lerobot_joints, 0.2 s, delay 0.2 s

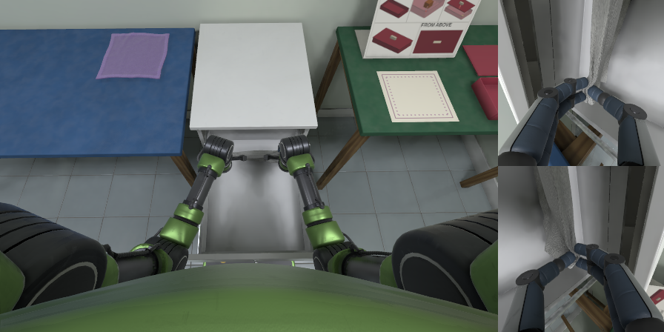R joints -13 -3 95 0 -89 13, 537 -135 727, 68 1 -73, 73 0 68, 0, tips 0 -17 142, 12 -2 146, -12 -3 144. L joints -20 -1 94 -2 -89 21, 534 96 727, 69 2 -73, -73 0 -69, 0, tips 0 18 143, 12 2 146, -12 2 145. Torso joints 595. Base. Head 0 66. Camera 92 0 1577, 40 0 -91, 0 -100 0
{"right_j1.pos": -13.1, "right_j2.pos": -2.8, "right_j3.pos": 95.4, "right_j4.pos": 0.0, "right_j5.pos": -89.2, "right_j6.pos": 12.6, "right_grip.pos": 0, "right_thumb_x.pos": 0.0, "right_thumb_y.pos": -17.0, "right_thumb_z.pos": 142.2, "right_index_x.pos": 11.5, "right_index_y.pos": -1.5, "right_index_z.pos": 145.7, "right_middle_x.pos": -11.5, "right_middle_y.pos": -2.6, "right_middle_z.pos": 144.3, "left_j1.pos": -20.2, "left_j2.pos": -1.2, "left_j3.pos": 93.6, "left_j4.pos": -1.9, "left_j5.pos": -89.4, "left_j6.pos": 20.7, "left_grip.pos": 0, "left_thumb_x.pos": 0.0, "left_thumb_y.pos": 18.4, "left_thumb_z.pos": 142.6, "left_index_x.pos": 11.5, "left_index_y.pos": 2.2, "left_index_z.pos": 145.5, "left_middle_x.pos": -11.5, "left_middle_y.pos": 2.1, "left_middle_z.pos": 144.8, "t1.pos": 595.0, "forward.pos": 0.0, "left.pos": 0.0, "turn_left.pos": 0.0, "pan.pos": 0.1, "tilt.pos": 66.1}

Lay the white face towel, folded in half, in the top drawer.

{"right_j1.pos": -13.4, "right_j2.pos": -4.0, "right_j3.pos": 95.5, "right_j4.pos": 0.0, "right_j5.pos": -88.4, "right_j6.pos": 12.9, "right_grip.pos": 0, "right_thumb_x.pos": 0.0, "right_thumb_y.pos": 4.1, "right_thumb_z.pos": 132.2, "right_index_x.pos": 11.5, "right_index_y.pos": -21.1, "right_index_z.pos": 133.7, "right_middle_x.pos": -11.5, "right_middle_y.pos": -20.0, "right_middle_z.pos": 133.6, "left_j1.pos": -20.7, "left_j2.pos": -2.3, "left_j3.pos": 93.8, "left_j4.pos": -1.8, "left_j5.pos": -89.1, "left_j6.pos": 21.2, "left_grip.pos": 0, "left_thumb_x.pos": 0.0, "left_thumb_y.pos": -3.3, "left_thumb_z.pos": 132.8, "left_index_x.pos": 11.5, "left_index_y.pos": 21.8, "left_index_z.pos": 133.6, "left_middle_x.pos": -11.5, "left_middle_y.pos": 19.9, "left_middle_z.pos": 133.7, "t1.pos": 595.0, "forward.pos": 0.0, "left.pos": 0.0, "turn_left.pos": 0.0, "pan.pos": -0.1, "tilt.pos": 66.1}
